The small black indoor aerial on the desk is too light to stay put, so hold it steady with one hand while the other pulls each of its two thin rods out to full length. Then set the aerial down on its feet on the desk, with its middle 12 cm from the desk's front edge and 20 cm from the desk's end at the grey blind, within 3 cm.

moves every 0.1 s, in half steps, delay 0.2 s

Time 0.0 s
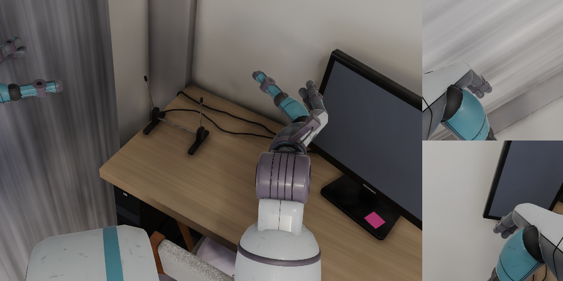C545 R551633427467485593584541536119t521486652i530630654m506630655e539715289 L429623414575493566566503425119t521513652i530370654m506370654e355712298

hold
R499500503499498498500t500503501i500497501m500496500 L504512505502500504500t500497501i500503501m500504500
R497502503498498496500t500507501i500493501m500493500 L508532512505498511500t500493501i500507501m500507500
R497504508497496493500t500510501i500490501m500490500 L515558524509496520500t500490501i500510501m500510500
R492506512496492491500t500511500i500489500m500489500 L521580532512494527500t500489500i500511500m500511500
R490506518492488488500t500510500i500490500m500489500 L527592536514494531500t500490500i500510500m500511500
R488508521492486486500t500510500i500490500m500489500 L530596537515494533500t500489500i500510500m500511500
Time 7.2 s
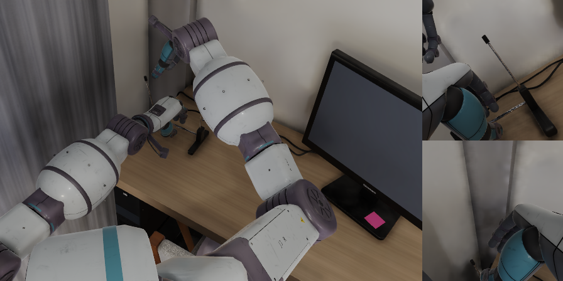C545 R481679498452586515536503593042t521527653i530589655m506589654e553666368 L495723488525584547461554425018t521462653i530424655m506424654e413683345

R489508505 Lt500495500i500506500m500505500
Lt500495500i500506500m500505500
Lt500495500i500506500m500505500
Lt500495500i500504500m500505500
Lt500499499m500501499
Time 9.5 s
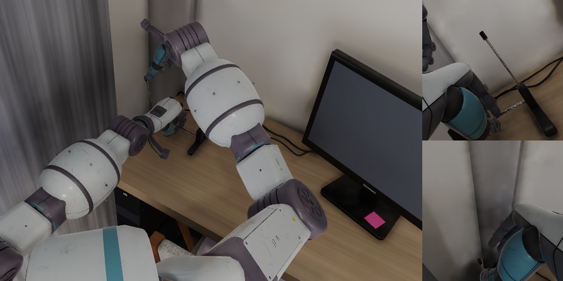C545 R479682499452586516536503593042t521527653i530589655m506589654e550667368 L495724488525584547461554425006t521456653i530430655m505429655e413683345

Lt501499500
L500500500
L500502500
hold
hold
hold
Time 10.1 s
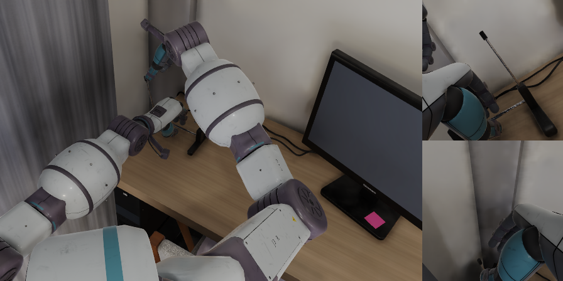C545 R479682499452586516536503593042t521527653i530589655m506589654e550667368 L495724488525584547461554425015t522460653i530425655m505424654e413683346

Lt500497500i500504500m500503500
L500498500t500495500i500505500m500505500
Li500506500
Lt500496500i500506500m500505500
Lt500498500i500506500m500505500
Lt500501500i500502500m500505500
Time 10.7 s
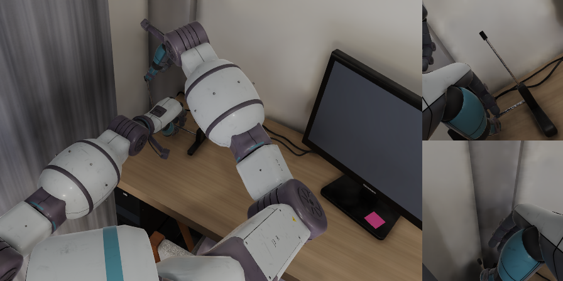C545 R479682499452586516536503593042t521527653i530589655m506589654e550667368 L495724488525584547461554425005t522455653i530430655m505430655e413683346

Lt500497499i500503499m501501499
Lt500491497i500506497m501501498
L500504500t501486495i500509496m501503497
Lt501485495i500510496m500504498
hold
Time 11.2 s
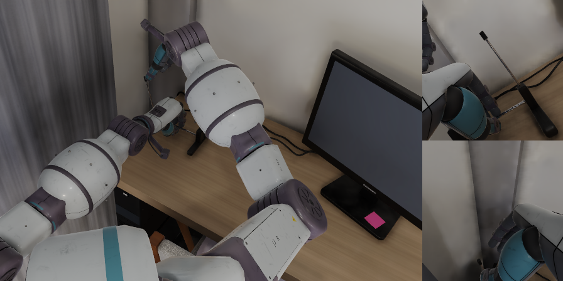C545 R479682499452586516536503593042t521527653i530589655m506589654e550667368 L495724488525584547461554425002t522454653i530433655m506432654e413683345

hold
R496504502t500504500i500495500m500497500
R492512506500502500500t500506500i500493500m500495500
R483522512
R477530517t500505500i500493500m500495500
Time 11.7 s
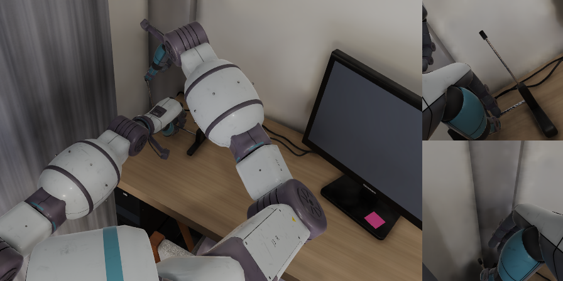C545 R478682499452586516536503593036t522530653i530586655m506587654e549667369 L495724488525584548461554425001t522454653i531433655m506432654e413683345

R474534516500502500500t500504500i500493500m500495500
R477532513t500504500i500493500m500495500
R485526507502502499500t500504500i500493500m500495500
R490518502t500505500i500493500m500495500
R494512501t500505500i500493499m500495500
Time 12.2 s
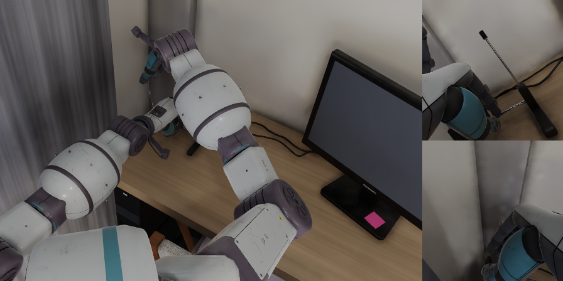C545 R473690502452586516537503593021t522536653i530575655m506580654e544670370 L495724488525584547461554425001t522454653i531433655m506432654e413683345

Rt499505500i500493499m500495500
Rt499505500i500499499m500495500
Rt500505500m500495500
Rt500505500m500495500
Rt500506500m500495500
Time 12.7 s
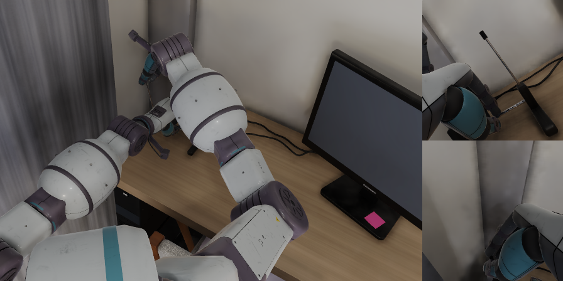C545 R472691502452586517537503593008t521543654i530569654m506573654e543671370 L495724488525584547461554425001t522454653i531433655m506432654e413683345

Rt500506500i500501500m500495500
Rt500503499i500499500m500500499
R501498502t501508497i500495499m500499499
R499492503t501510496i500493498m500498498
R495482504
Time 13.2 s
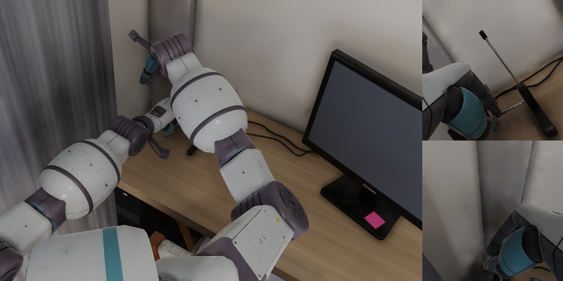C545 R472691502452586517537503593001t522548653i530571655m506568654e543671370 L495724488525584548461554425001t522454653i531433655m506432654e413683345

R493474503t501510497i500492498m500497499
R493468503
R493468503
R493470503i499493497
R495476502
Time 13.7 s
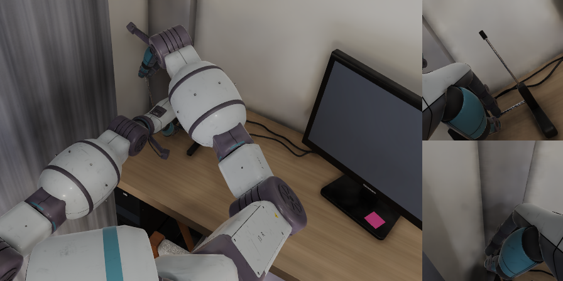C545 R471685503452586517538503593000t522549653i531570655m506567654e542669372 L495724488525584548461554425001t522454653i531433655m506432654e413683345

R497482503
R499488503
R498492501
R498494501500500500500t501512496i500492497m500497499
Rt502513495i500491497
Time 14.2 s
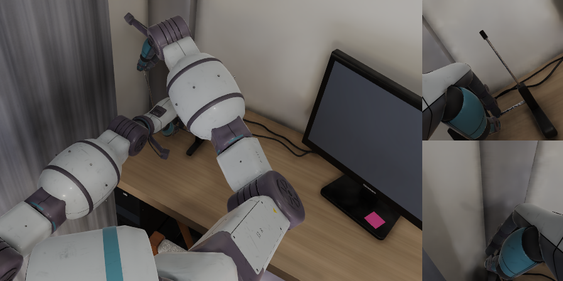C545 R470681504452586517538503593000t521549653i530570654m506567654e541668374 L495724488525584548461554425001t521454653i531433655m506432654e413683345

Rt502514495m501496498
Ri499491497
Rt501508498i499495498m500497499
Rt500501500i500499500m499500500
R500496500t500499500i500501500
Rm500501500
Rt500499500i500501500m500502500
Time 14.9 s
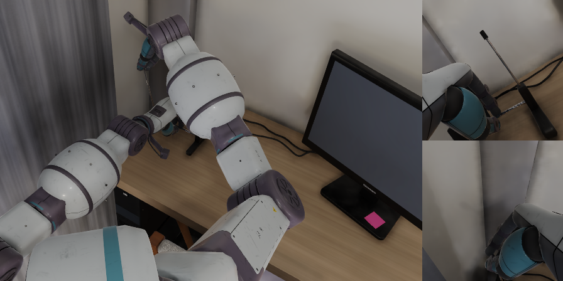C545 R470681504452586517538503593001t520548653i530570655m505568654e541668374 L495724488525584548461554425001t521454653i531433655m506431654e413683345

Ri500502500
R505492498t500496500i500505500m500505500
R516474493t501491500i500508500m500508500
R538464483t501488500i500510500m501511500
R568468467499498498500t501487500i500511500m501512500
R589486453t500488500i500512500m501512500 L502500499
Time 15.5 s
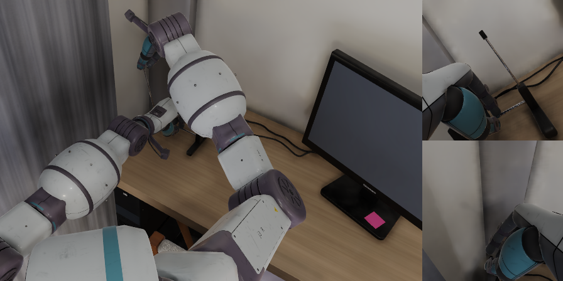C545 R472677503452586517538503593013t521542653i530577655m505575654e544666373 L495724488525584547461554425001t521454653i531433655m506431654e413683345

R601502446499496498500t500491500m500509500
R600516444499494498500i500504500
R599518442
R599518442499496498500
R601518441499496498500 L498500501
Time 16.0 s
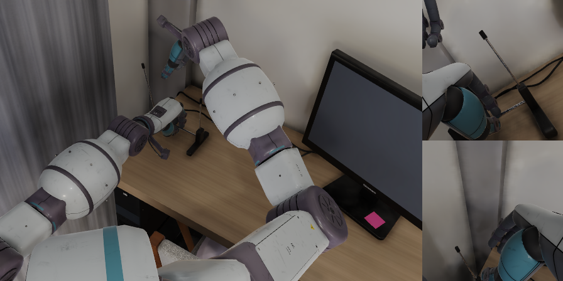C545 R494676490454587516535502594041t521528653i530590655m506589654e565664358 L495724488525584547461554425001t521454653i531433655m506431654e413683345

R593516447499496498500
R571514459499496498500
R545510473
R520506486
R505502498
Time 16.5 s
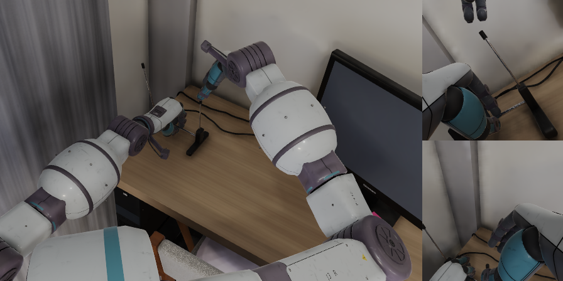C545 R515679478455588515533500595042t521527653i530590655m506589654e580659344 L495724488525584547461554425001t521454653i531433655m506431654e413683346

hold
Lt503487496
R496504502t500504500i499497500m500497500
R492512506t500506500i499495500m500496500 L500500500
R486524513i500495500m500496500
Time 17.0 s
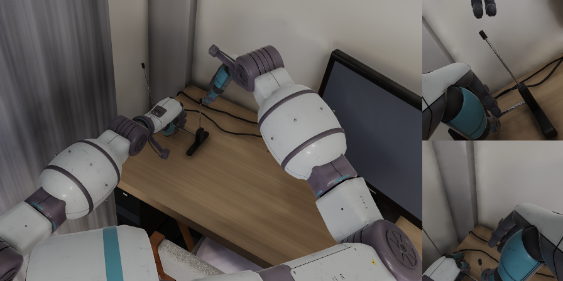C545 R518680477455588515532501595042t521527653i530590655m506589654e582658341 L495724488525584547461554425001t522454653i531433655m506431654e413683345

R480534518t500505500i500495500m500496500
R475538518500498500500t500504500i500495500m500496500
R479532512t500504500i500495500m500496500
R485524507t500504500i500495500m500496500
R492518501t500504500i500495500m500496500
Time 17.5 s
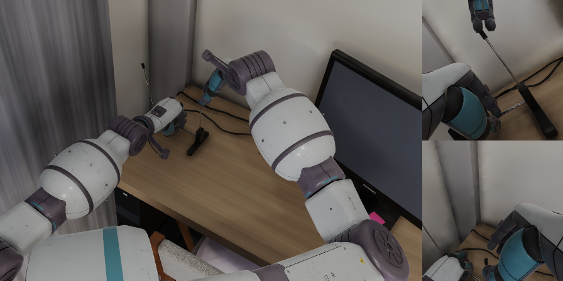C545 R513687480454588514531501595027t521535653i530582655m506583654e577663344 L495724488525584547461554425001t522454653i531433655m506432654e413683345

R494512501t500504500i500495500m500496500
Rt500504500i500495500m500496500
Rt500504500i500494500m500496500
Rt500504500i500494500m500496500
Rt500504500i500494500m500496500
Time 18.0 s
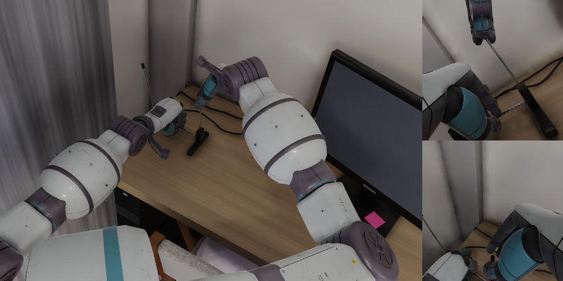C545 R512690481455588514531501595014t521541653i530574655m506577654e576665345 L495724488525584547461554425001t522454653i531433655m506432654e413683345

Rt500504500i500494500m500495500
Rt500504500i500494500m500495500
Rt500505500m500495500
Rt500499500i500499499m500495500
Ri500499499m500495500
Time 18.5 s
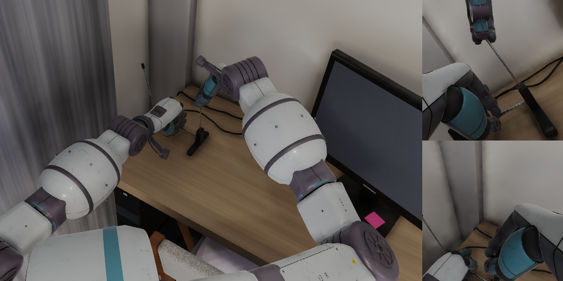C545 R512690481455588514531501595002t521546654i530567656m506570654e576665345 L495724488525584547461554425001t522454653i531433655m506432654e413683345

R501498502t500506498i500493498m500500499 Lt501486496i499509497m501505498
R501492502t501513496i500490497m500499498
R500482500t501514496i499490497
R500474500
R500468500
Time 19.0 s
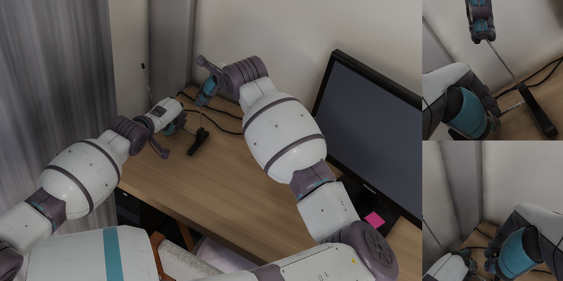C545 R512690481455588514531501595000t521547653i530564655m506567653e576665345 L495724488525584547461554425001t522454653i530433655m506432654e413683345

R498468501i500491497
R498470501
R498476501t502512496
R500482500 L500502500
R501486502
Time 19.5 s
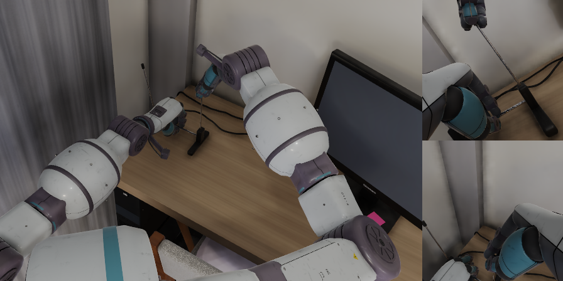C545 R511682481455588514531501595000t521549653i531563655m506567653e576662347 L495724488525584547461554425001t522454653i530433655m507432654e413683345

hold
R501494502
Rt502513496i499490496m501497499
Rt502514496m501496499
hold
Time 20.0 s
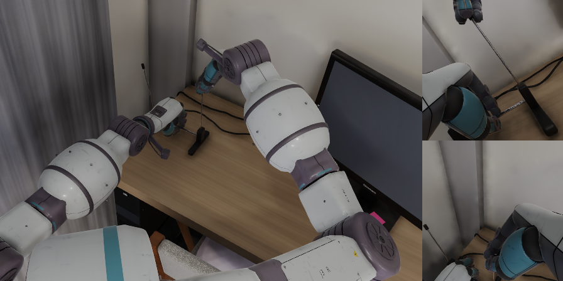C545 R511680481455588514531501595000t521549653i531563655m505568654e576662347 L495724488525584547461554425001t522453653i530433655m507432654e413683345

Rt501507498i499496498m500497499 Li499510496m500504498
R502496499t500500499i500501500m500499499
Rt500498500i500503501m500500499
Ri500503501m500500499
R502498499t500498500i500503500m500500499
Rt500498500i500503500m500501500
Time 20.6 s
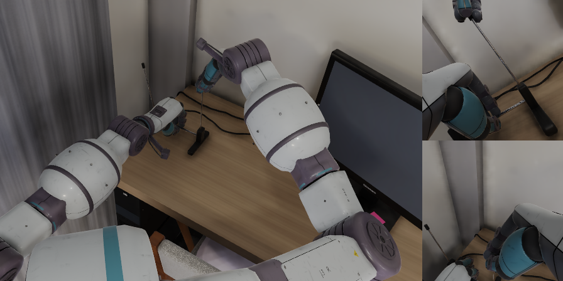C545 R511679481455588514531501595000t521550652i531562654m505570654e576661347 L495724488525584548461554425001t522453653i530433655m506432654e413683345

R504496498t500495500i500506500m500505500
R512482497t500491500i500515500m500508500
R526468488t501488500i500522500m500511500
R541460475t501487500i499518499m500511500
R556466459t501488500i499511500m500512500 L500496500
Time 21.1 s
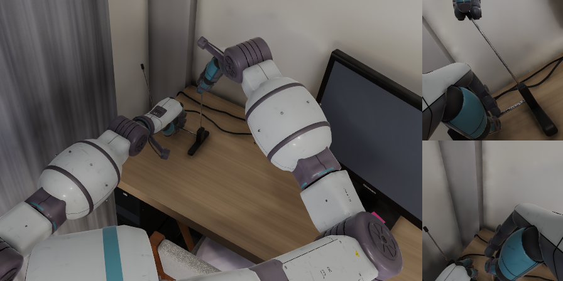C545 R513676481455588514531501595012t521542653i531573654m505576654e578659346 L495724488525584547461554425001t522454653i530433655m506432654e413683345

R566474446t500490500i499505500m500510500 L502488499
R570482440t500495501i500503501m500506501 L502478495
R567488439498500501500m500501501 L504470485502500499500
R561492442 L502470475
R553494448 L503474468
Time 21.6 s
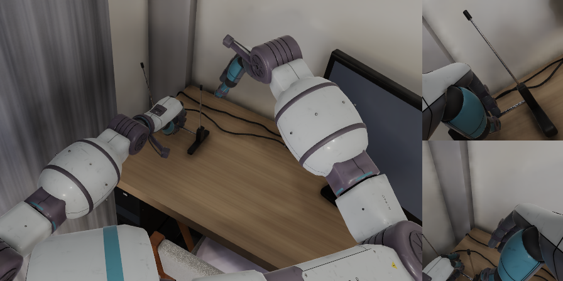C545 R528669469455588514531500595043t521527653i530589654m505591654e593647331 L495722488525584547461553425001t522454653i530433655m506432654e412685344

R547496454 L505480463
R545498458 L508492459
R545498458 L509498456
R545496458 L507500453500502500500
R540496462 L508500444
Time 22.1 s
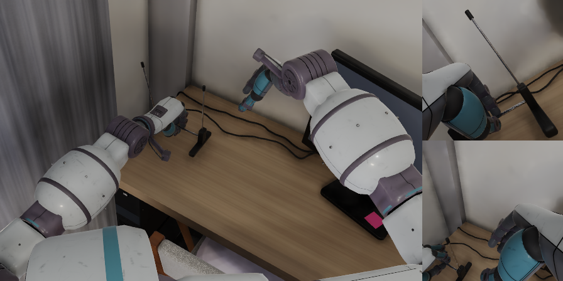C545 R540668456455588514531501595042t521527654i530590655m505589655e601640316 L496717479525584548461554425001t522454653i530433655m506432654e412693336

R534496467 L509500437
R524498476 L511500432
R512498488 L512500429
L512504429
L511508432
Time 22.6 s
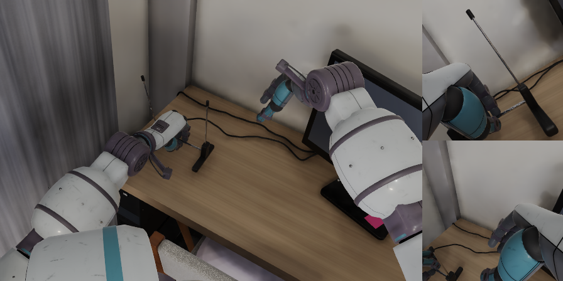C545 R548667449454588514531501595042t521527654i530590655m505589655e601647309 L498717465525584548461554426001t522454653i530433655m506432654e411701325

L508514444
R500500500 L506522464500502500500
L502524486
L501514497
L500504500
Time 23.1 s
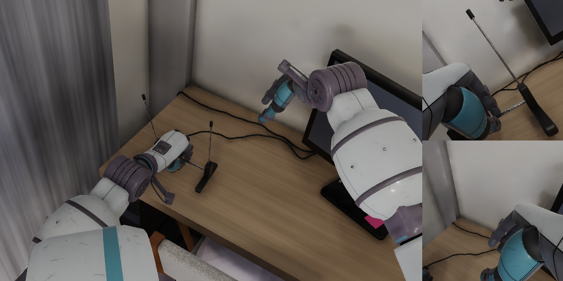C545 R549667448455588514531501595042t521527654i530590655m505589655e601647308 L500721450526584548461554426001t522454653i530433655m506432654e412710312

hold
hold
hold
L500504500498500501500
L500510500
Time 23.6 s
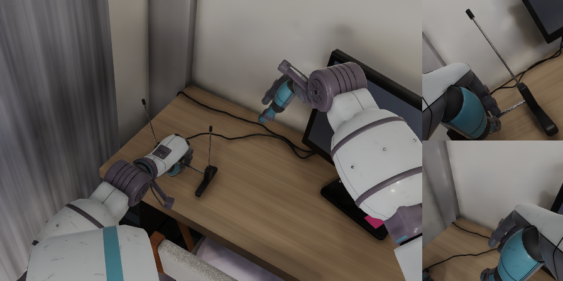C545 R549667448455588514531501595042t521527654i530590655m505589655e601647308 L500722449526584548460554426001t522454653i530433655m506432654e411710312

L502510499498500501500
L502508499
L502506499
L500506500
L500504500
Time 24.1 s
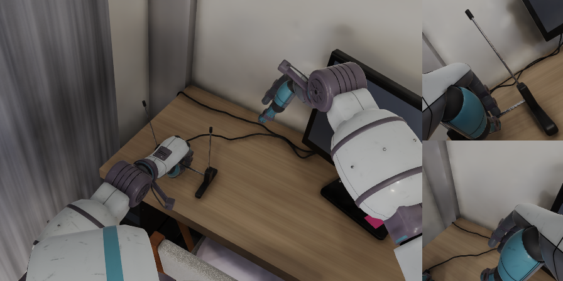C545 R549667448455588514531501595042t521527654i530590655m505589655e601647308 L501724450525585547460553425001t522454653i530433655m506432654e412710312

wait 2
Lt501489496i500508497m500503499
Lt500495499i500504499m500501500
L498502501t500501500i499500500m500499500
Li500499500
Lt500501500
L499502503t500501500i500499500m500499500
Lt500502500i500498500m500497500
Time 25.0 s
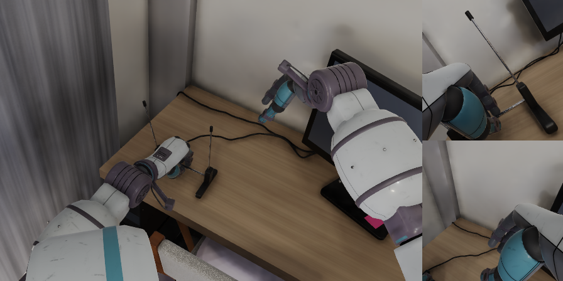C545 R549667448455588514531501595042t521527654i530590655m505589655e601647308 L501724449525585547460553425004t522455653i530431655m506431654e412710312

Lt500506500i500493499m500493500
L499498498t500509500i500490499m500490500
L496486491t500511500i500488500m500489501
L491472480t500511500i500488500m500489500
L483450468t500511500i500489500m500489500
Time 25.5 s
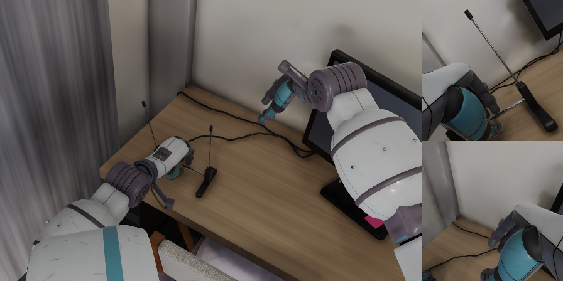C545 R549667448455588514531501595042t521527654i530590655m505589655e601647308 L500724450525585547460553425019t522462653i530423654m506423654e411710311

L478434455i500492500
L473424449
L474424448
L478436457
L485452467
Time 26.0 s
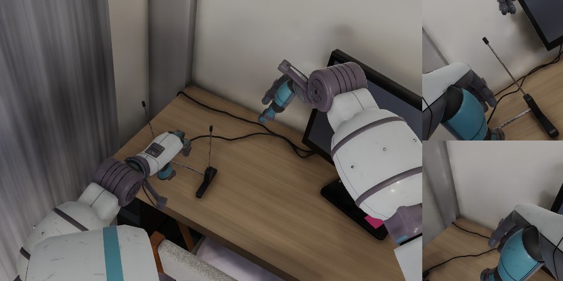C545 R549667448455588514531501595042t521527654i530590655m505589655e601647308 L495709440525584547460554426044t521474653i530410655m506410654e407713305

L492472482
L497488493
hold
hold
hold
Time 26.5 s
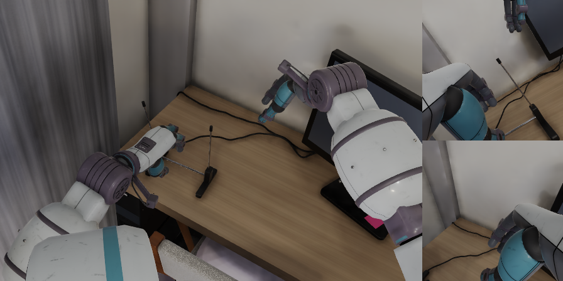C545 R549667448455588514531501595042t521527654i530590655m505589655e601647308 L492701434525585547460553425045t521475653i530409655m506410654e406714304

hold
hold
hold
hold
hold
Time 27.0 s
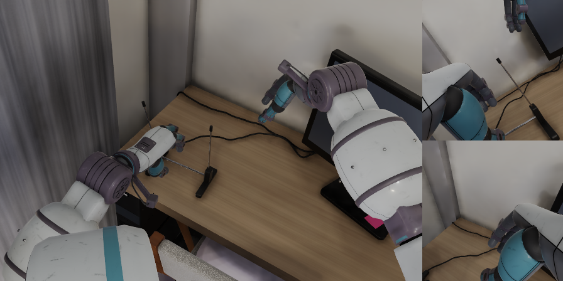C545 R549667448455588514531501595042t521527654i530590655m505589655e601647308 L492701434525585547460553425045t521475653i530409655m506410654e406714304

hold
hold
hold
hold
hold
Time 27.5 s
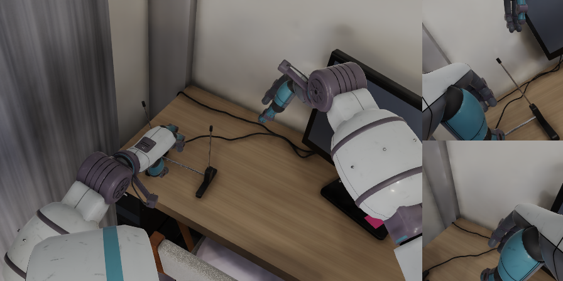C545 R549667448455588514531501595042t521527654i530590655m505589655e601647308 L492701434525585547460553425045t521475653i530409655m506410654e406714304

done
